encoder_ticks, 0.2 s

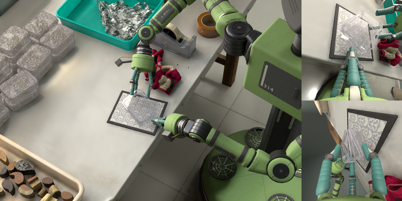R joints 88 125 -114 113 -30 36 -28, 328 -447 57, 74 43 -51, -14 -65 -75, 60. L joints 46 -12 -72 79 55 -46 48, 363 -334 22, 1 -85 -52, -44 -48 76, 4. Torso joints 599. Camera 1066 294 1423, -44 -40 -80, -65 76 -3
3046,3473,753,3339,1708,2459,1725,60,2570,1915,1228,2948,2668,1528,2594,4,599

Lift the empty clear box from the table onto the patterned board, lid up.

3078,3451,721,3337,1738,2483,1714,54,2571,1880,1213,2896,2688,1531,2571,8,598
